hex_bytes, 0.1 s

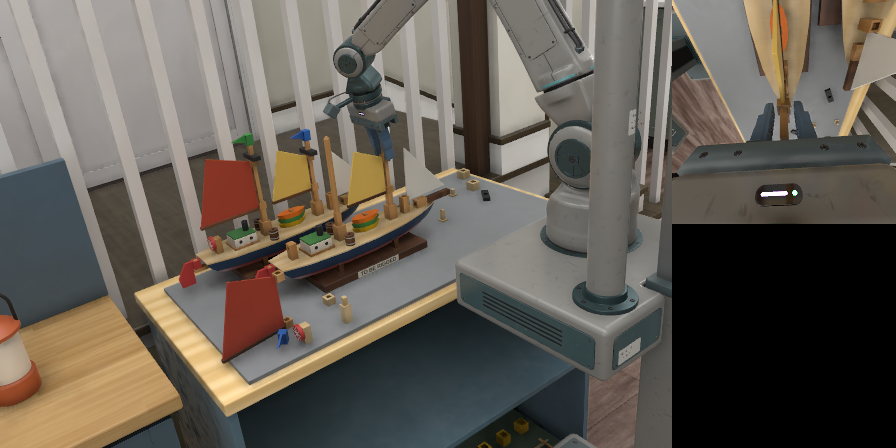R 44 464 1342, 18 98 11, -55 0 83, 25. Base. Camera 703, -6 42 91, 99 13 0

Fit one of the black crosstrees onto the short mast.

7CA7FB738800800800C50800800800
